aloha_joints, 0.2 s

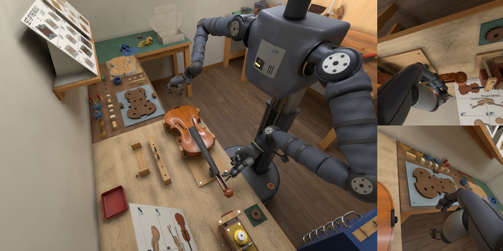R joints 6 78 -46 133 5 -80 106, 388 -395 943, 13 -11 -99, 77 -62 17, 41, tips 15 19 125, 24 75 126, 7 75 125, -10 40 66, -22 39 60. L joints 41 55 -106 132 -26 -81 -51, 389 218 933, 97 24 -5, -4 34 94, 3, tips 15 -36 124, 24 -53 126, 7 -54 125, -10 -43 56, -22 -42 51. Torso joints 808. Base. Camera 679 466 1610, -27 -63 -73, -89 44 -6
[0.707, 0.963, -1.846, 2.313, -0.445, -1.409, -0.895, 0.03, 0.015, -0.036, 0.124, 0.024, -0.053, 0.126, 0.007, -0.054, 0.125, -0.010, -0.043, 0.056, -0.022, -0.042, 0.051, 0.107, 1.369, -0.800, 2.313, 0.094, -1.392, 1.850, 0.43, 0.015, 0.019, 0.125, 0.024, 0.075, 0.126, 0.007, 0.075, 0.125, -0.010, 0.040, 0.066, -0.022, 0.039, 0.060, 0.808, 0.000, 0.000, 0.000]

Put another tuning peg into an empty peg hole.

[0.699, 0.969, -1.986, 2.235, -0.585, -1.357, -1.020, 0.00, 0.019, -0.058, 0.116, 0.021, -0.042, 0.121, 0.005, -0.044, 0.119, -0.010, -0.043, 0.056, -0.021, -0.041, 0.051, 0.107, 1.368, -0.800, 2.311, 0.094, -1.392, 1.848, 0.43, 0.015, 0.018, 0.125, 0.024, 0.075, 0.126, 0.007, 0.075, 0.125, -0.010, 0.040, 0.066, -0.021, 0.039, 0.060, 0.808, 0.000, 0.000, 0.000]
